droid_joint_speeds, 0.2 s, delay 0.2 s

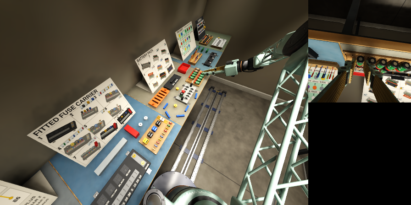R joints -2 63 69 63 66 54, 1007 304 895, 0 82 -57, -100 0 0, 29. Torso joints 92. Base. Camera 41 252 1513, 50 34 -80, 57 -82 0

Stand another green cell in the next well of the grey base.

[0.00, 0.00, 0.00, 0.00, 0.00, 0.00, 0.84, 0.000, 0.000, 0.000, 0.00]
